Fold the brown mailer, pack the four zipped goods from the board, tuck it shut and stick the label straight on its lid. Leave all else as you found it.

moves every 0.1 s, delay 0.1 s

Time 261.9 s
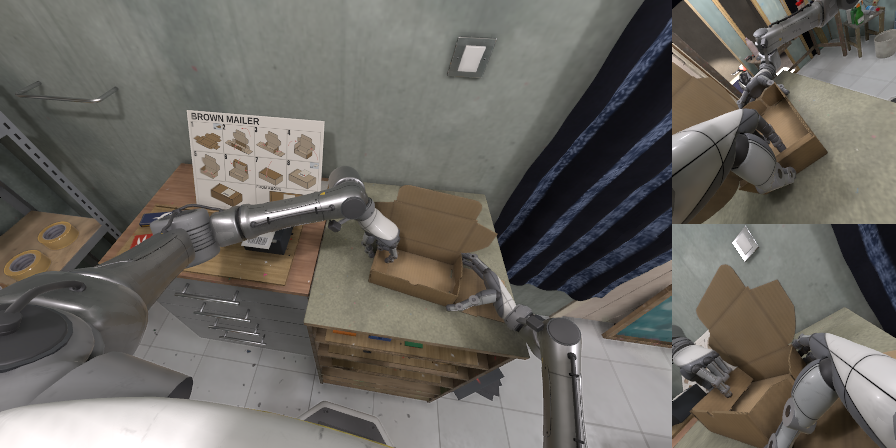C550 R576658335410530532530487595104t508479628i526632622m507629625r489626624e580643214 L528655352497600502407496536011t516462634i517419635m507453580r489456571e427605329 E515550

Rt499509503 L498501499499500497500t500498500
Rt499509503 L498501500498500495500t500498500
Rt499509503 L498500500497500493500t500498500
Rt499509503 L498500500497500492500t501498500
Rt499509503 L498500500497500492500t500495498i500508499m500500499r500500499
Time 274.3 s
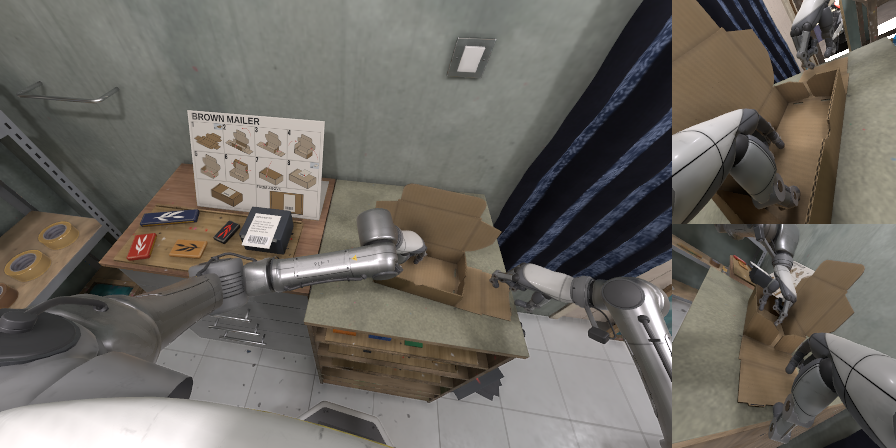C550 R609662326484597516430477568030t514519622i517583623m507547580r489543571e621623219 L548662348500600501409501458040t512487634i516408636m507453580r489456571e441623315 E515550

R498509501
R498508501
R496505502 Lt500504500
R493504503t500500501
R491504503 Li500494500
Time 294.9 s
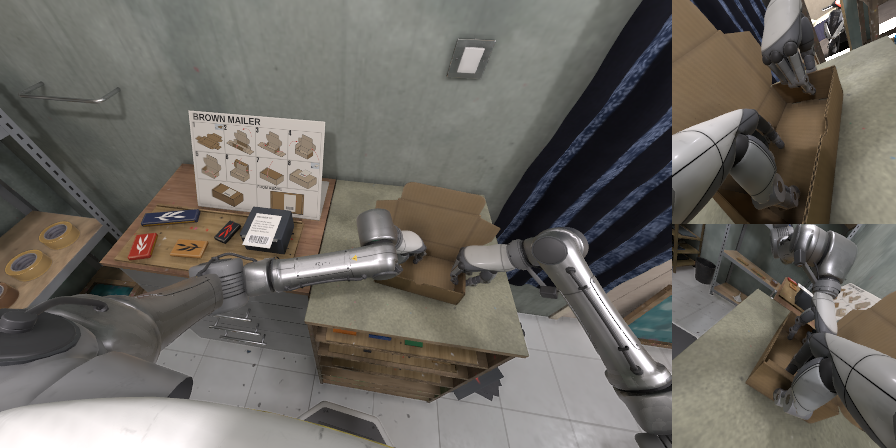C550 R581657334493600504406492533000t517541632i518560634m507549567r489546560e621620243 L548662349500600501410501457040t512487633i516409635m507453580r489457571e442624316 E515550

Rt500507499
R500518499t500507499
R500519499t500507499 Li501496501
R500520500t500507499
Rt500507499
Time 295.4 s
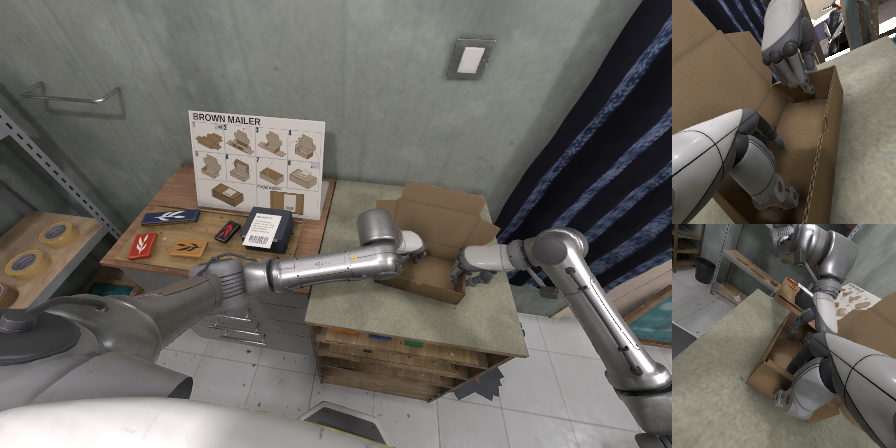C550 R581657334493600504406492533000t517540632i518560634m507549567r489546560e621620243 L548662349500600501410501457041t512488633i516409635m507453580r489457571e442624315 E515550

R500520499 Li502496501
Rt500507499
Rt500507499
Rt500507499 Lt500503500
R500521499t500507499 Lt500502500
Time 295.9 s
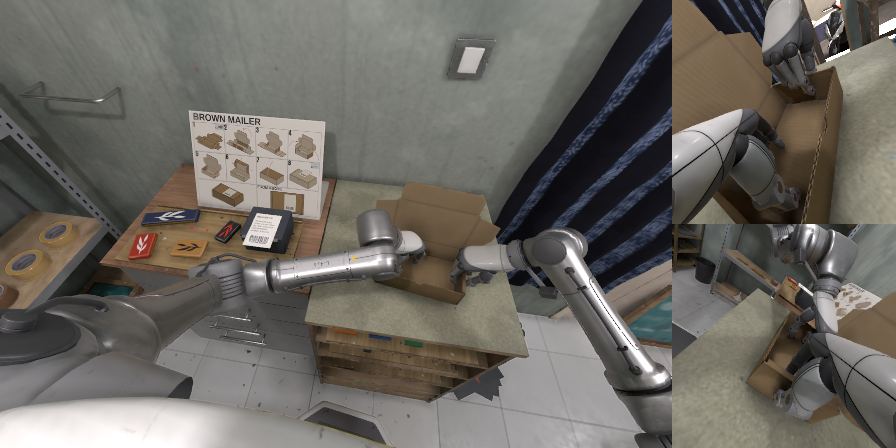C550 R581657334493600504406492533000t517540632i518560634m507549567r489546560e621620243 L548662349501600501410501457042t512489633i516409636m507453580r489457571e442624315 E515550

R500522499t500507499
Rt500507499
Rt500507499 Li502497500
Rt500507499 Lt500501501
Rt500507499
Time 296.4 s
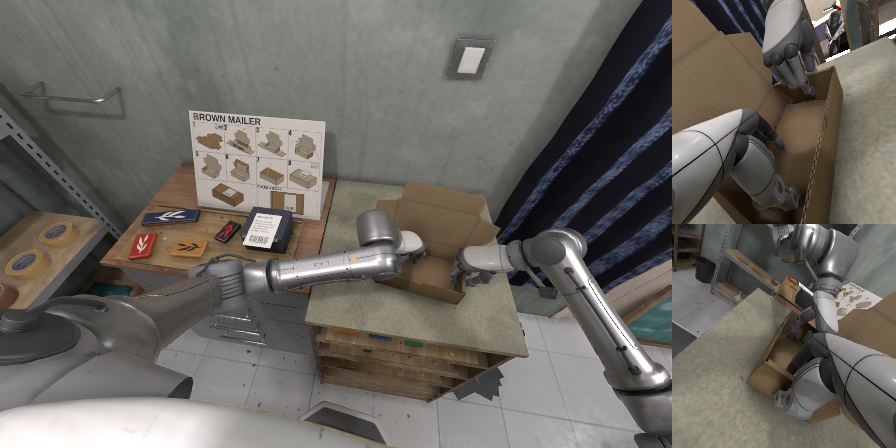C550 R581658334494600504406493533000t517540632i518560634m507549567r489546560e621620243 L548662349501600501410501457042t512489633i516408636m507453580r489457571e442624315 E515550

Rt500507499
R501518499t500504499i501496499 Lt500501500i502498500
R501511499t500501500i500499500m500500501
R501507499t500499500i500501500
hold
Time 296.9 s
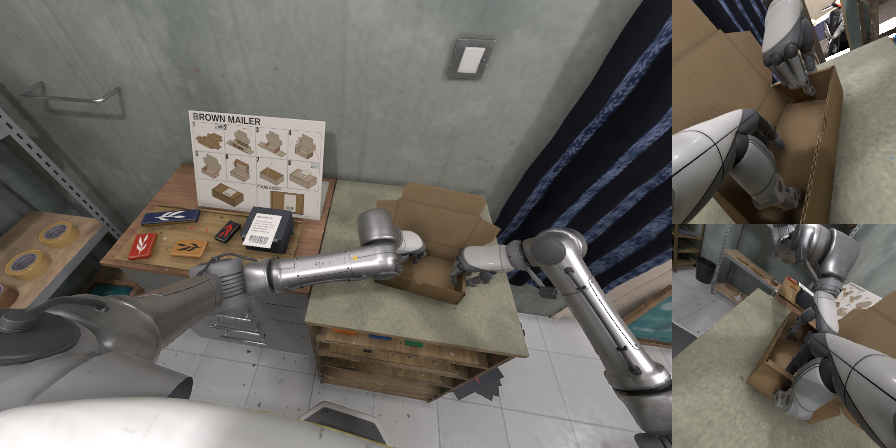C550 R581657334493600503406493533000t517539632i518560634m507549567r489546560e621620243 L548662349500600501410500457042t512489633i516408635m507453580r489457571e442624315 E515550

R500507499t500499500i500501500 Lt500499500
R500506499t500499500i500501500m500500501
Rt499496500i499505500 Lt500498500
Rt498490501i499510501m500498505r500498505
R501500500t498487501i499511501m499497511r500497507 Lt500497501
R502489501499500499500t498492501i499508501m499498514r500497507 Li501497501
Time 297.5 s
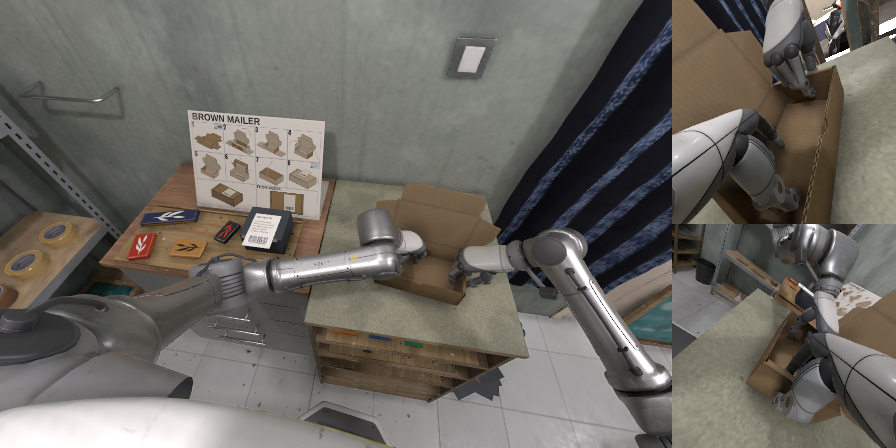C550 R581658333493600503406492533008t516534632i517566634m507550566r489546561e621620242 L548662348500600500410501457042t512490633i517409635m507453580r489457571e441624314 E515550

R502479502t499498501i499504501m499499510r500499506 Lt500497500
R502473503499499498500m500500505 Lt501496500
R502474502498500498500i500501500m500500502r500501503 Li501496501
R504477502497502500500 Lt501495500
R506482500496507502500t500497500i500503500r500500501
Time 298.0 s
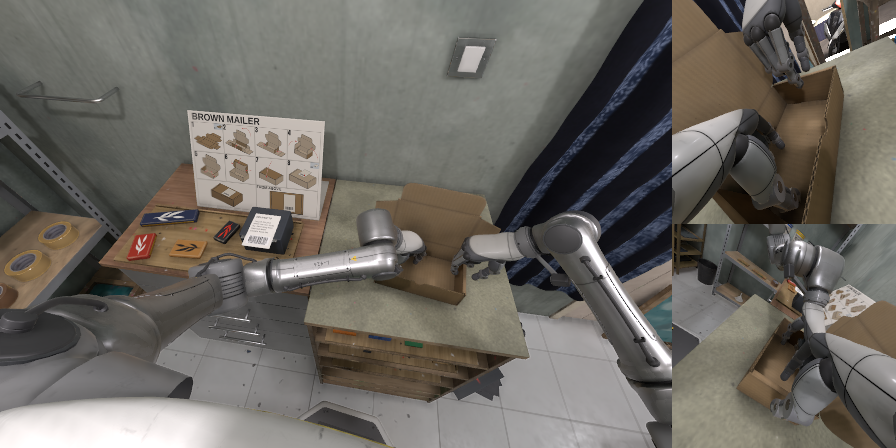C550 R582647334495600502406495532018t515527634i516575636m507546580r489543570e624616245 L548662348501600500410501457042t512489634i517409635m507453580r489457571e441624314 E515550

R508490499494512504500t499495500i499504500
R509496498493516506500t499496500e498505491 Lt501495500i501496500
R510499497493517506500i500502500e497507489
R511500496493517506500
R511499496493517506500 Lt501494500
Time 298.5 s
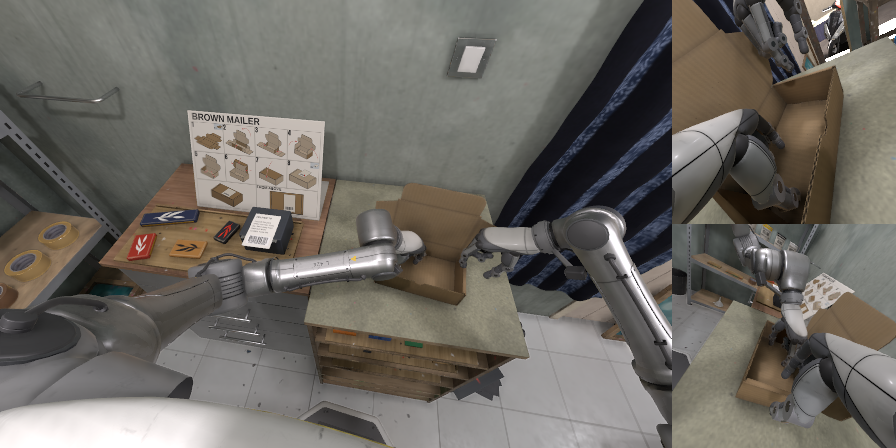C550 R585641333487599493416492553024t514523634i516579635m507547581r489543571e625616243 L548662348501600500410501457042t512489633i516409635m507453580r489457571e441624314 E515550

R511499496492517506500
R511499497493517506500
R511500496493517506500
R511500496493517506500
R511499497493517506500
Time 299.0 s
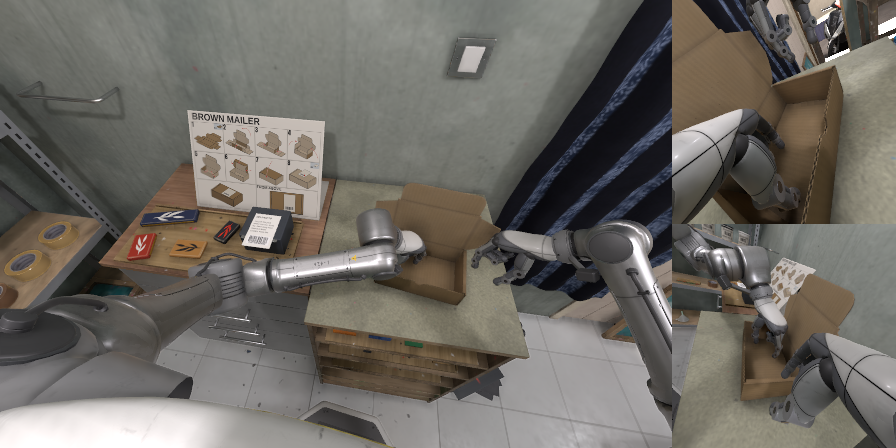C550 R591640331472595487438493578024t514523634i517579635m507547581r489543571e625618236 L548662348500600500410501457042t512489633i516409635m507453580r489457571e441624314 E515550

R510499498493517507500 Li500497501
R510500499493517507500
R510499501493517507500 Lt501493500
R510498507494517507500
R511498516496516509500
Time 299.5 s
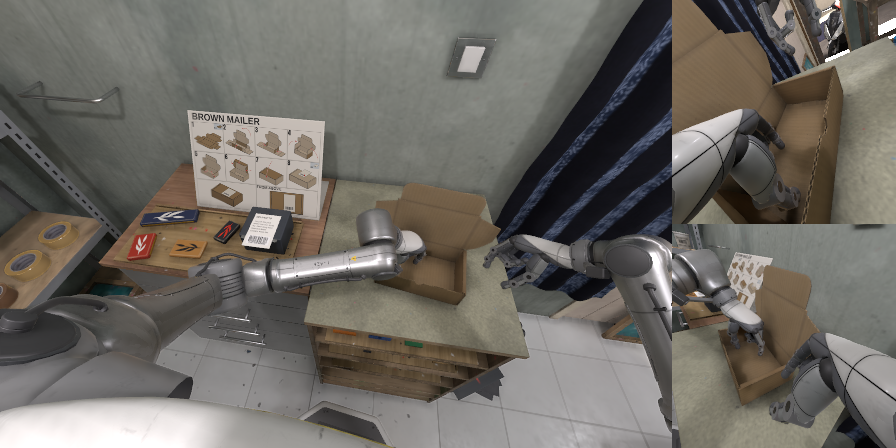C550 R596639330454588487469498595024t514523634i517579635m507547581r489543571e624620230 L548662348501600501410501457041t512488634i516409636m507453580r489457571e441624314 E515550

R513497523499516511500e489509509 Li501496500
R512497527499516511500
R511498527499516511500
R511497528499516511500
R511497528500517511500
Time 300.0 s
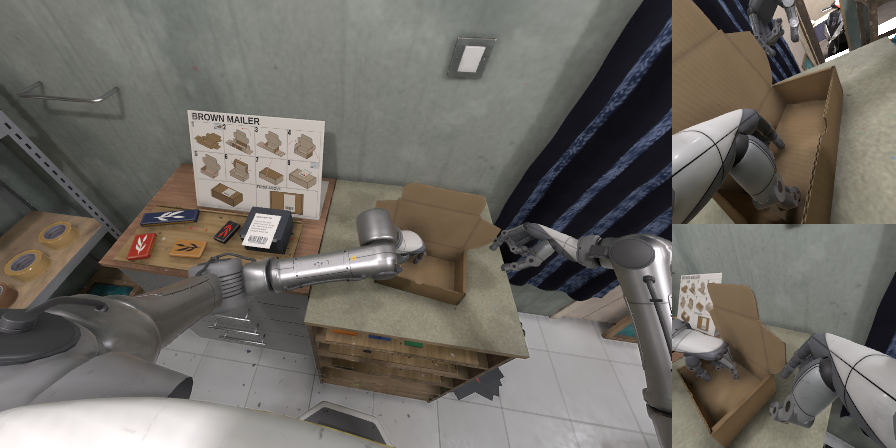C550 R601637342437578498496499600024t514523634i517579635m507547581r489543571e620623234 L548662348500600500410501457041t512488634i516409635m507453580r489457571e441623314 E515550

R511499528500517510500
R510501527501516511500
R509502526502516510500
R498503523502514508500
R480502516502508504500
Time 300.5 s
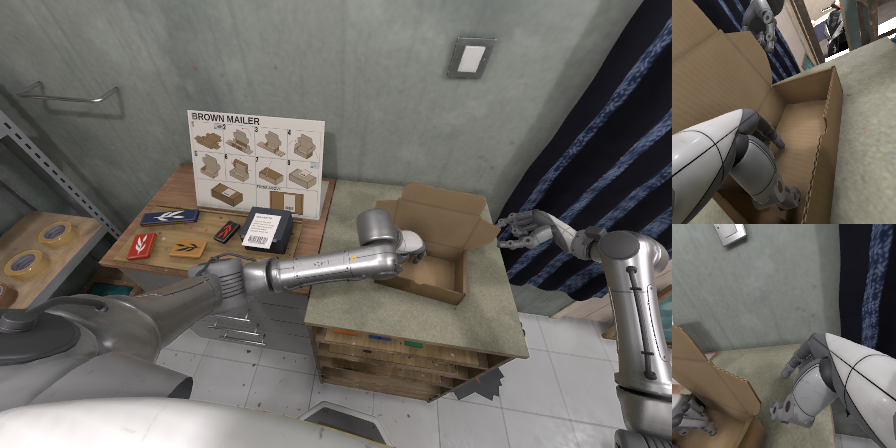C550 R607636357425563519525501597024t514523634i517579635m507547581r489543571e613627241 L548662348500600500410501457041t512488634i516409635m507453580r489457571e441623314 E515550

R472500505
R479499491
R488500483
R491503480t500499500e492508482
R488504481e490508484
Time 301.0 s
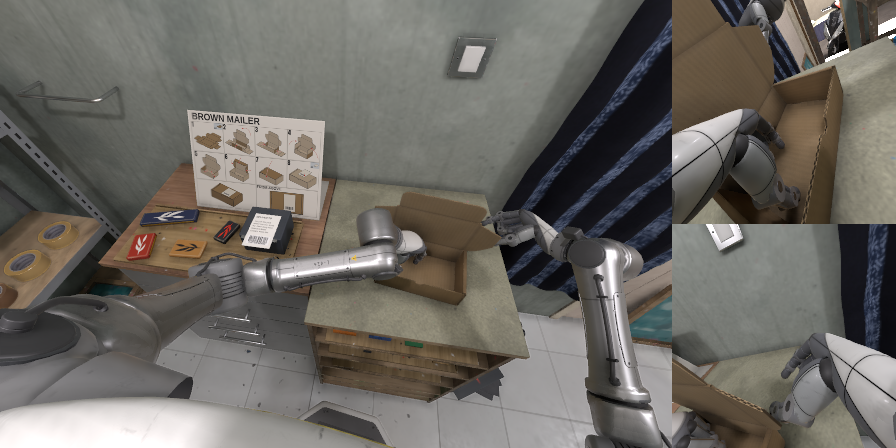C550 R597636357424560526532500595023t514523634i517579635m507547581r489543571e606632238 L548662348500600500410501457041t512488634i516409635m507453580r489457571e441623314 E515550

R484504484e489508485
R481503490t500497500e489507490
R478500498t499494501e489506498
R476498504t499491502e489505505
R479497508t499491502e490504509
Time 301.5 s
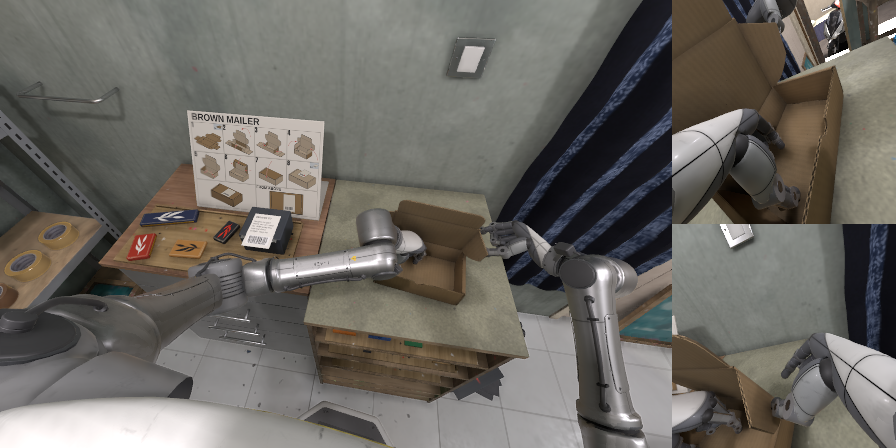C550 R590637351424560526532500595020t515527633i517579635m507547581r489543571e600636232 L547662348500600501410501457040t512488634i516410635m507453580r489457571e441624315 E515550

R485498508t500500501i500497500 Li500495501
R492499506t501507500i500495500 Lt501495500
R495500503
R496501502t500501500i499495500
R496501502i500495500 Lt501496500
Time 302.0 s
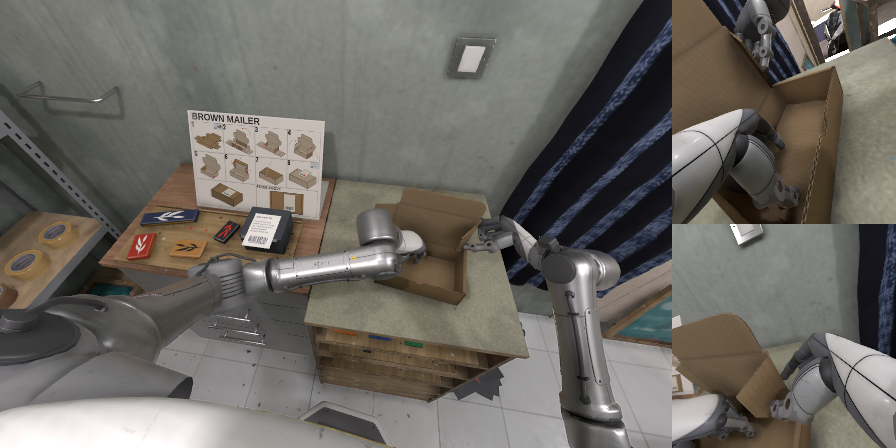C550 R583636353424560526532500595018t515527635i517575636m507547581r489543571e597637235 L548662348501600501409501458039t513487634i516410636m507453580r489457571e441624314 E515550

Rt500502499i500498499 Li501495500
R497501502t501508498i501494498m500500498r500500499 Lt501497500
R497501502t501508498m500500497r500500497
R497500502t500506499m500500497 Li501495500
R498500502t500503500m500500497r500500497
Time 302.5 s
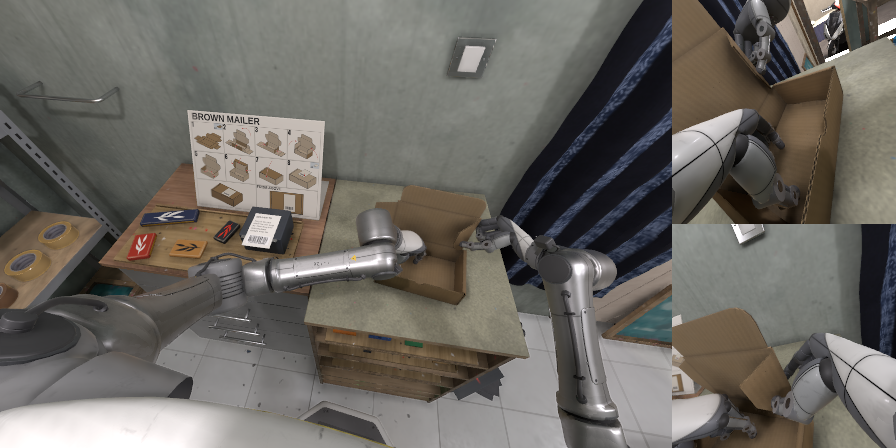C550 R583636354424560526532500595009t516532633i517568634m507547579r489543570e597637235 L548662348501600501409501457039t513487633i516409636m507453580r489457571e441623315 E515550

Rt500502500i500499500r500501498 Lt500498500
Rt500502500i500499500m500500498
R499500502t500502500i500499500
Rt500502500i500499500
Rt500503500i500498500 Lt500498500
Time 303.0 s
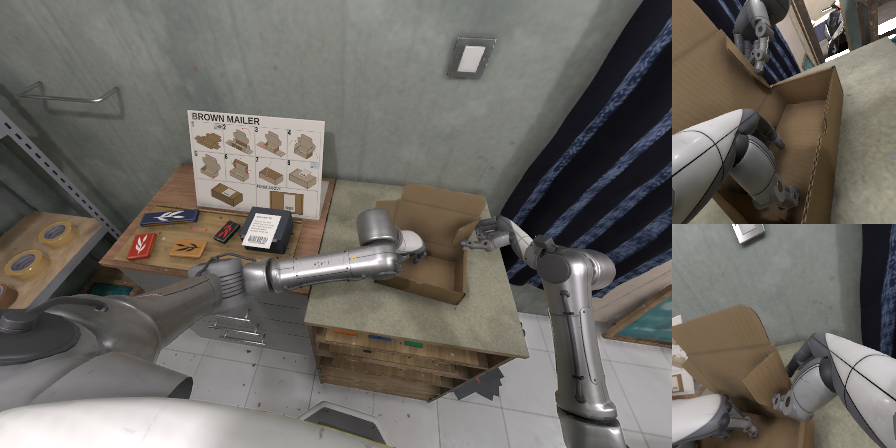C550 R582636354424560526532500595006t516535633i517566634m507547576r489544567e597637235 L548662348501600501410501457039t513487633i516409635m507453580r489457571e441623315 E515550

Rt500503500 Lt500499500i500494500
R499501502t500503500i500498500
Ri500497500
Rt500503499
R499501502t500505499i500495499m500500499r500500499 Li501494500
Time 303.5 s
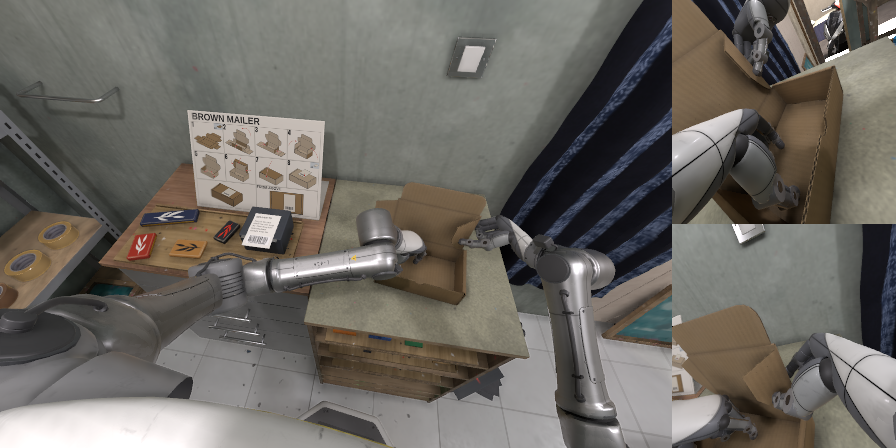C550 R582636354424560526532500595004t516536633i517565634m507547575r489544567e597637235 L548662348501600501409501458040t512487633i516409635m507453580r489457571e441623315 E515550

Rt500507498i500494498
R499501502t500508498i501493498m500501498r500500498
Rt500508498i501492498
R500500501t500506499i501495499m500500499
R501500500t500501500i500499500m500499501r500500501
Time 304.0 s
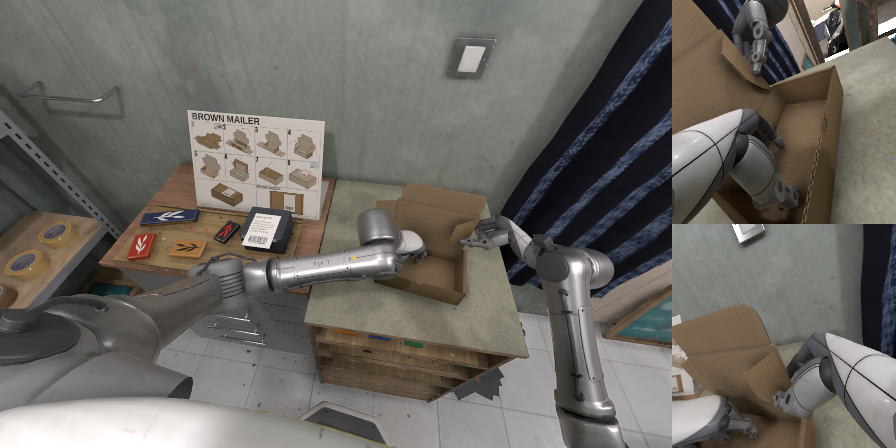C550 R582636354424560526532500595001t517538633i517562634m507547573r489544565e597637236 L548662348500600500410500457040t513487633i516409635m507453580r489457571e441623315 E515550

R502500499t500499500i500502500 Lt500500501
R502500499t500498500
R503500499i500502500
R503500499t500499500
R505500498t500498499i500503500
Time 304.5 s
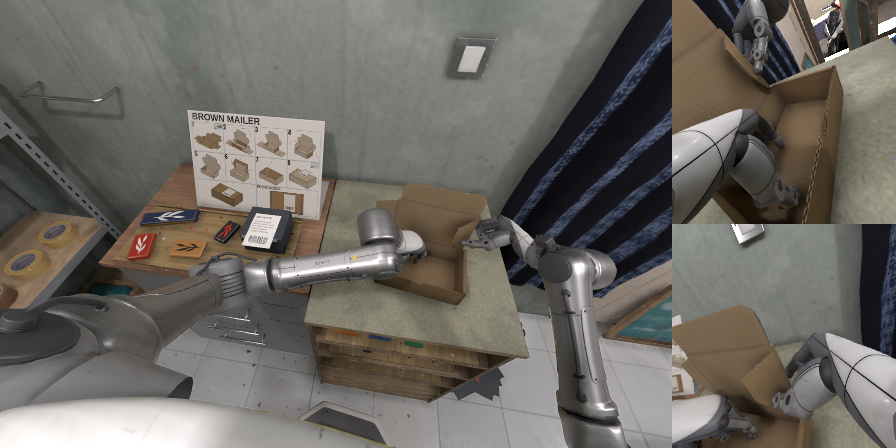C550 R583636354424560526532500595005t516535634i517565634m507547574r489544566e597637235 L548662348500600500410500457039t513487634i516409635m507453580r489457571e442623315 E515550

R513500495t499492499i499509500m500500502r500500502 Lt500501500
R522500492t498487499i499515500r500499503
R533499489t498485500i499515500m500501504r500499504
R537497488t498491501i499509501m500500502 Lt500501500i500494501
R524498492i500503501m500500503r500500502 Lt500502500
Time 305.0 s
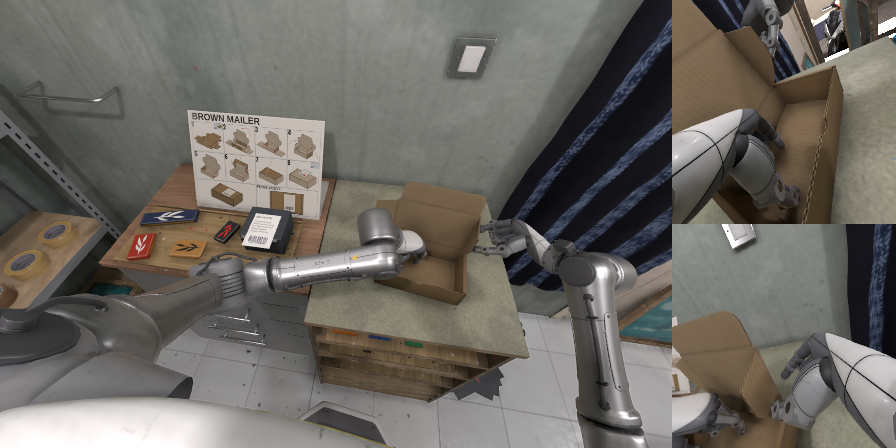C550 R592636350424560526532500595025t514522633i516580635m507547576r489543569e603635232 L548662348500600500410500457040t512487634i516409635m507453580r489457571e442623315 E515550

Rm500500502
hold
hold
Rm500500501
hold
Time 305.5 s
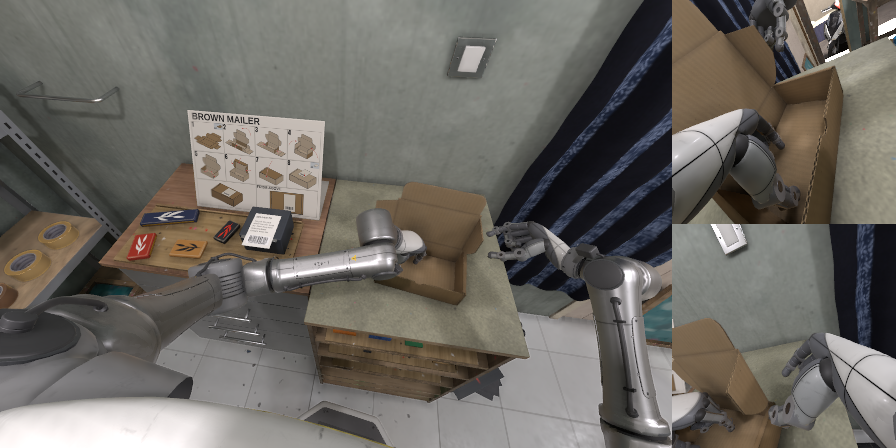C550 R598635348424560526532500595031t513518634i516583636m507547580r489543571e606633230 L548662348501600501409501458040t512487633i516410636m507453580r489457571e441624314 E515550

hold
Li501493500
hold
Li501492500
hold
Ri500499500
R497501504t501504500i500496500
R491501509t500503500
R485500511t501511498i501490498m500500497r500500498 Lt500502500
R482500510t500501500i500499500m499500500r500500501
R481500507t500504499i500495499m499500500r500500501
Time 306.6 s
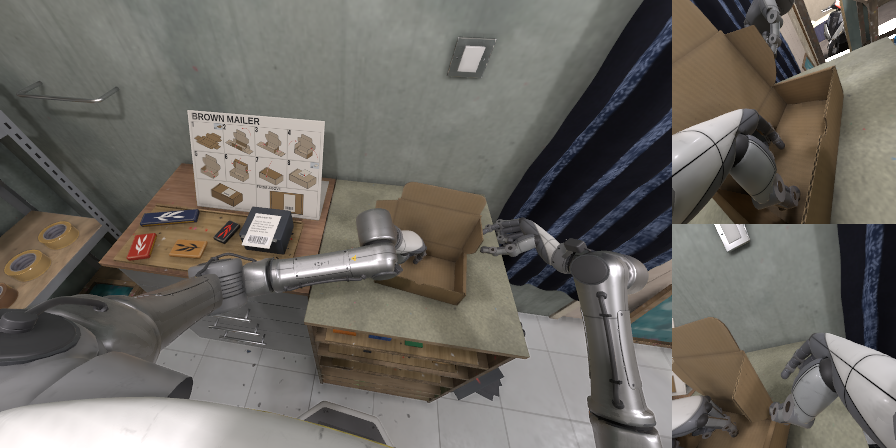C550 R593636352424560526532500595019t515526633i517575635m507547579r489543570e604634233 L548662348501600501410501457040t512487633i516409636m507453580r489457571e441624314 E515550

R479501505t499496501i499503501m500500502e486506506 Li501492499
R481501504t500501500i499498500e487506505
R485500504t501504501i500497501e490504505
R490500503t501504500i500495500
R493500502t501504500i500495500 Li500492501
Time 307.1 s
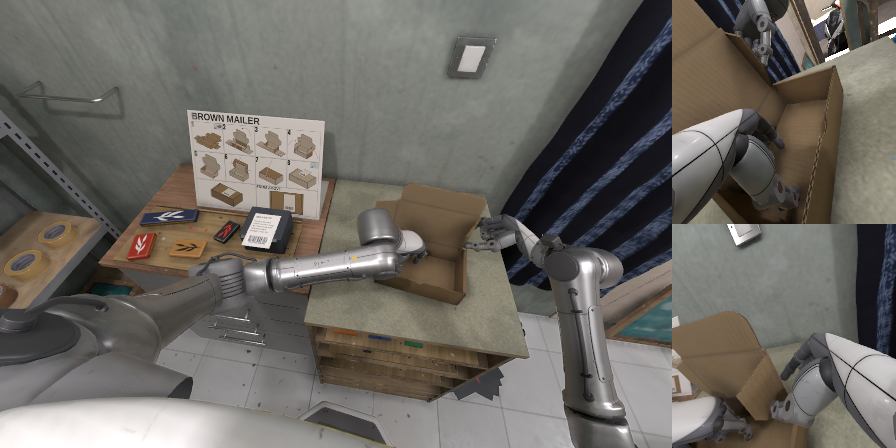C550 R585636354424560526532500595019t514525634i516575636m507547580r489544572e599636235 L548662348500600500410500457040t512487633i516409634m507453580r489457571e441623314 E515550

R496500501t500501500i500497499
R497500501t500505499i501494498m500500498r500500498
R497501501t500505499m500500497r500500497
R497501502t500505499i500495499m500500497r500500497
Rt500504500i500497500m500500497r500501497
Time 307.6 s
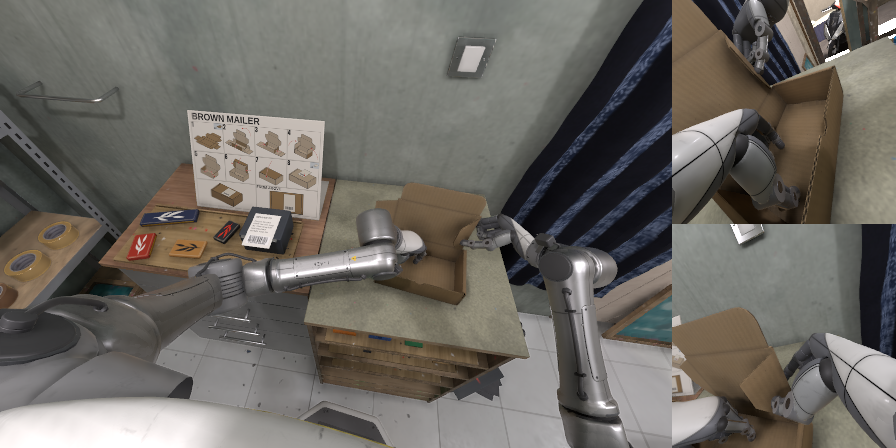C550 R583636355424560526532500595009t516531633i517567634m507547578r489544569e597636236 L548662348501600501410501457040t512487633i516409635m507453580r489457571e441624314 E515550

R498500501t500503500
Rt500503500i500498500m500500498 Li501491500
Rt500503500i500497500r500500499
Rt500503500
Rt500503499i500497499
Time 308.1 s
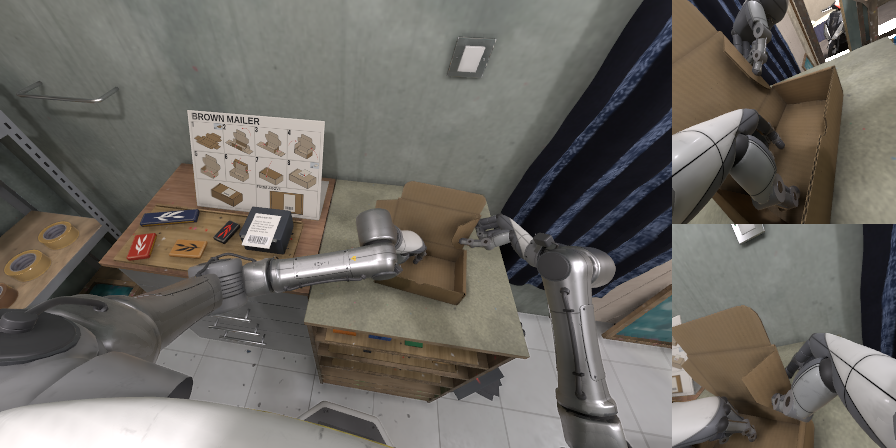C550 R583636355424560526532500595005t516534633i517564634m507547575r489544567e597637236 L548662348501600501410501457040t512487633i516409635m507453580r489457571e441624314 E515550

Rt500504499i500497499
R499501501t500504499i500496499 Lt500502501
R499501502t500505499i501496499
Rt500506499i501495499m500501499r500500499
Rt500507498i501494498m500501498
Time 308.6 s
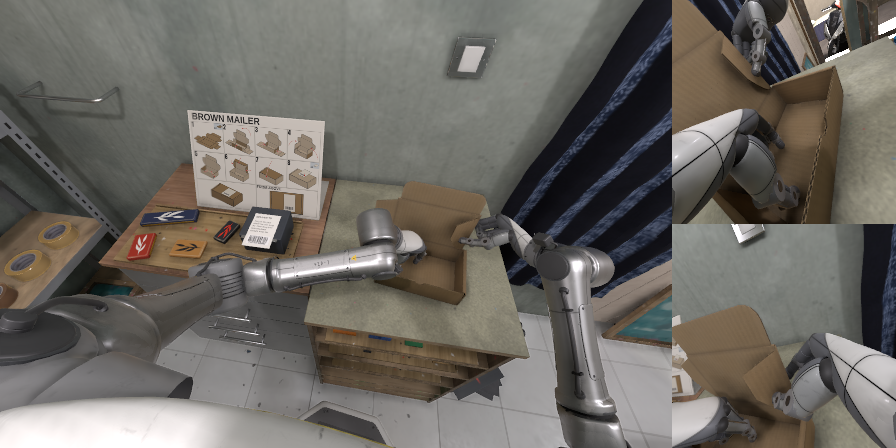C550 R583636355424560526532500595002t516536633i518562634m507547575r489544566e597637236 L548662348500600500410500457040t512487634i516409635m507453580r489457571e441623315 E515550

R499501502t500508498i501494498r500500498
Rt500509498i501492498m500500498r500501498
Rt500510497i501492498
Rt500510497i501491498m500500498r500501499
Rt500512496i501490496r500500499 Lt499503500i500490500
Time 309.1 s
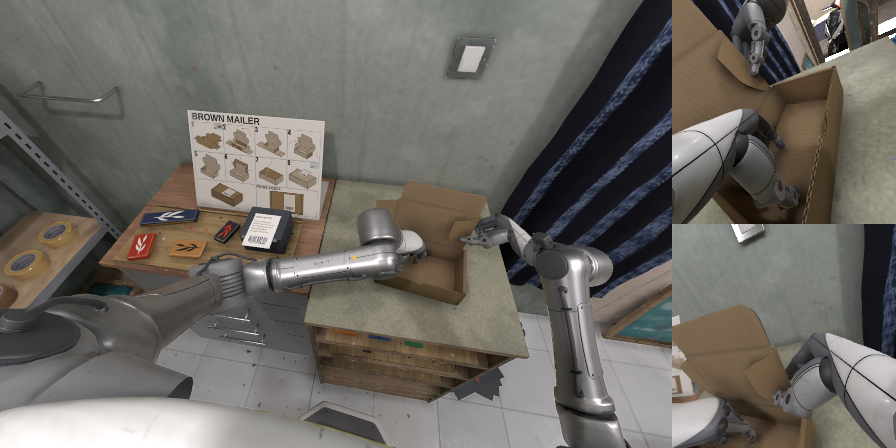C550 R582636356424560526532500595000t517539633i518558633m507547572r489545564e597637237 L548662348500600500410500457040t512487634i516409635m507453580r489457571e441623315 E515550

Rt500510497i501492498m500501498r500501498
Rt499505499i500499500m500501497r500501497
R500500500500503500500t499505499
R499501499500509500500t500507498i501496499
R498501499500515500500t500507498i501497499 Lt499504500
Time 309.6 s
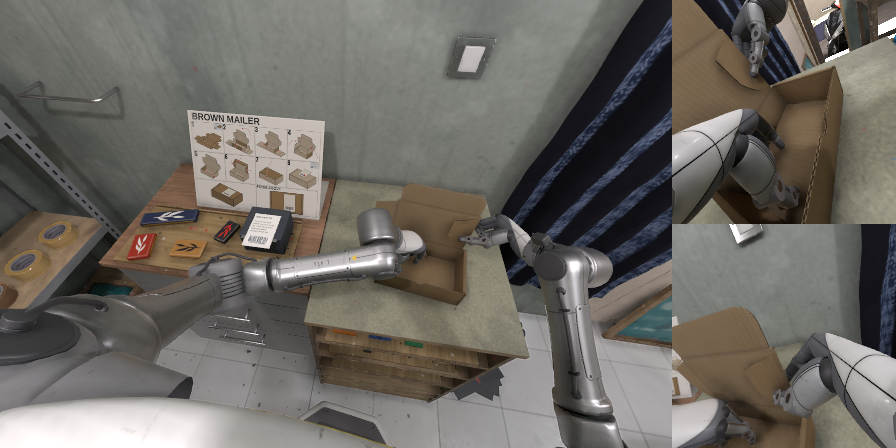C550 R582636355426560530538500593000t517539633i518558634m507549568r489546561e594638235 L548662348500600500410501457040t512487634i516409636m507453580r489457571e441623314 E515550

R498501498500517500500t500508497i501494498
R497501498499517500500t500510497i501492497
R497501499499517500500t500512496i501490496e469509493
R498501499500512500500t500506498i501494498e486504493
R500500500500500500500t500501500i500499500
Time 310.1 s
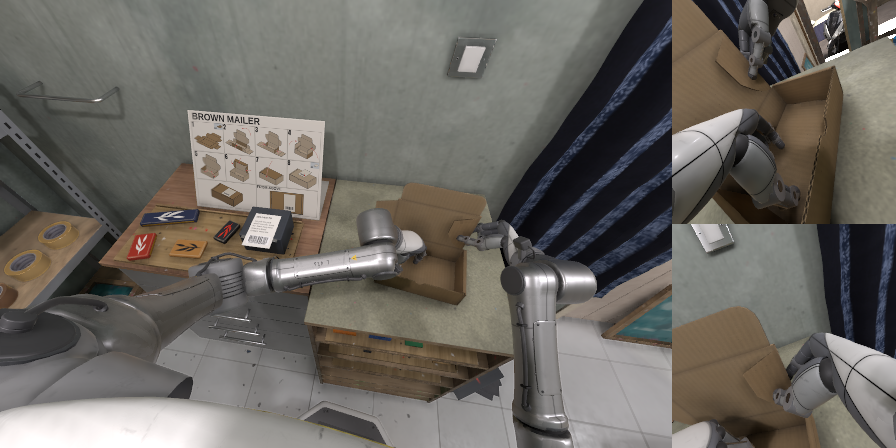C550 R582636355437560549561500579000t517540633i518558634m507549568r489546561e580643233 L548662348501600500410501457040t512487634i516409636m507453580r489457571e441623315 E515550

R502500501500491500500t500499500i501500500 Lt499505500
R504500501500488500500t500498500i500500499 Li501490500
R504500500500487500500i500501500
R504500500500487500500t500499500i500501500
R505500500500487500500t500497500i500504500
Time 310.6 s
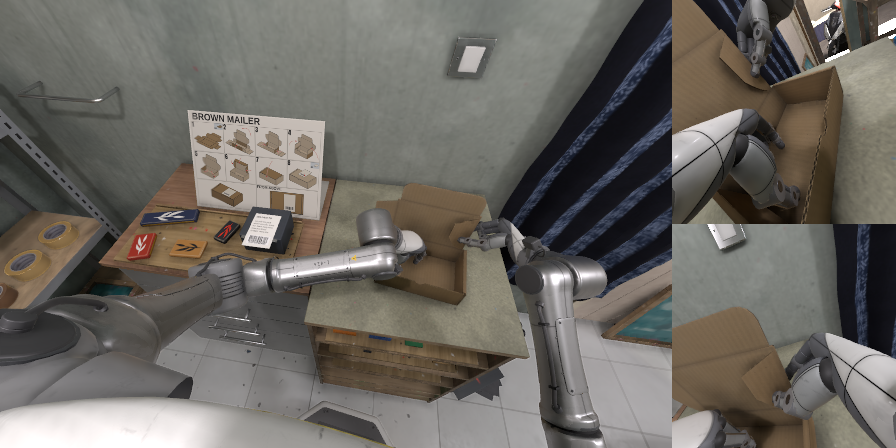C550 R583636355429560536545500589002t516536633i518561635m507549568r489546561e595638232 L548662348501600501410501457040t512487633i516409636m507453580r489457571e441624314 E515550

R505500500500487500500t499491500i499511500m500498504r500498505
R510499499500489500500t498486500i498518500m500498505r500497507
R519499495t497482500i498517501m500499508r500497507 Lt499506500i500490499
R528498491t498485500i499512501m500500507r500499506
R535497489t499495500m499500506
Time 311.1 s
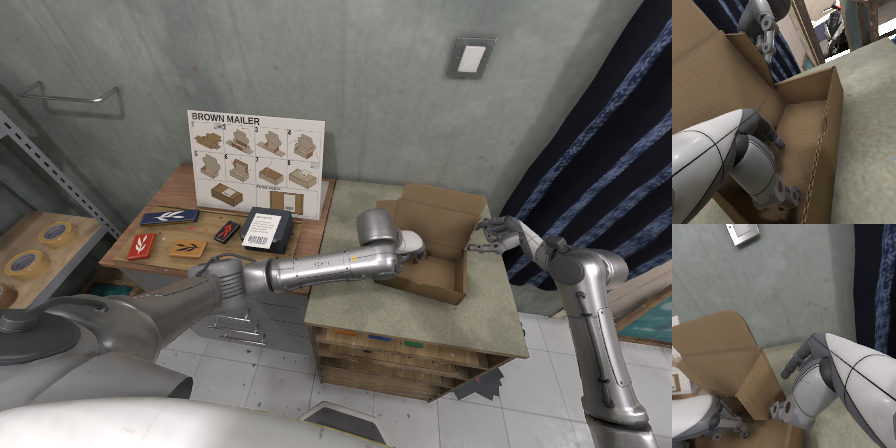C550 R589636352424560525531500595027t514520634i516580635m507547575r489543568e606633233 L548662348501600500410501457040t512487633i516409636m507453580r489457571e441624314 E515550

R531497490i500502500
R517498495m500500502r500500501
hold
R499500501500500500500
hold
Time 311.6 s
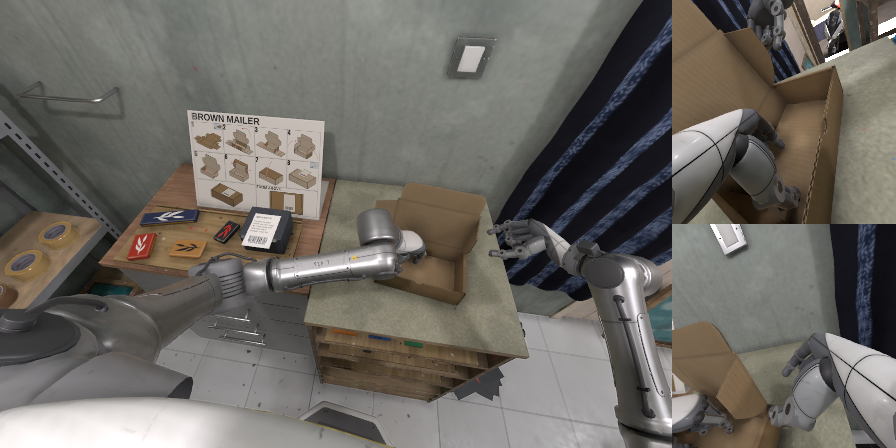C550 R599635349424560525531500595031t513518634i516583635m507547580r489543571e612629229 L548662348500600500409500457040t512488633i516409635m507453580r489457571e441623314 E515550

R497500490499499498500t499497500i500504500 L497510499t499505500i500489500
R491500469498498492500t499493500i500508500 L497502498i501489500
R485499452497497487500 L497490497
R482498445496496486500 L499476494499499502500t500499500
R479498447496495486500 L499464492t500497501i499506501
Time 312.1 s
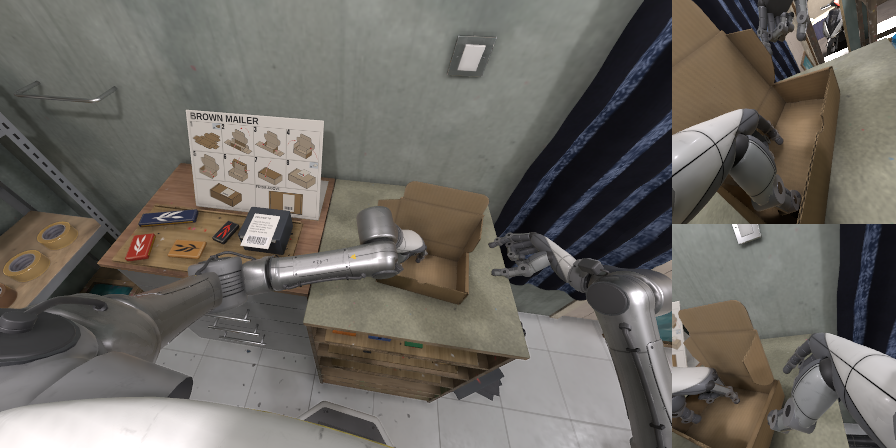C550 R594635331434572520528499596041t512512634i516590635m507547580r489543571e612629213 L547657346499600499410498457050t512492633i517399635m507453580r489457571e440622315 E515550

R476499453496494485500 L499461491500499501500i499509501
R474499466497492485500e501497484 L492464494498498500500i499504500
R473500486498489485500e503498505 L479471498494496497500t501495500i500504500
R472501501499487485500 L465479503491494494500t501492500i500505500
R470501508499487485500 L454487508488493491500t501491500i500509500
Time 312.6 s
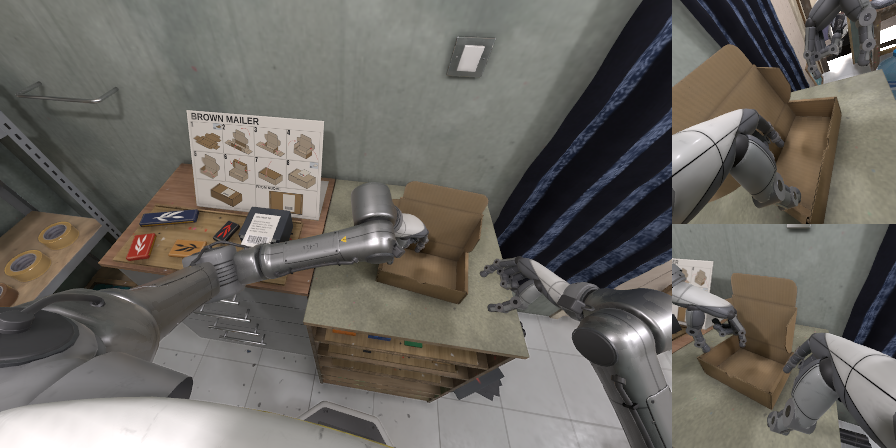C550 R583636318452587509515497599042t512511634i516591635m507547580r489543571e612628206 L541641345502600494412499453042t512488634i516406636m507453580r489457571e438620318 E515550

R468500510500488485500 L451494511486494490500t501492500i500511500
R468500510500487484500 L457497513485495489500t500499500i500510500
R469501509500487485500 L463499516484495490500t500500499i500505500
R471501510500488485500 L466501519484495490500t500499500i500504500
R474502513500487486500 L473501516487496492500
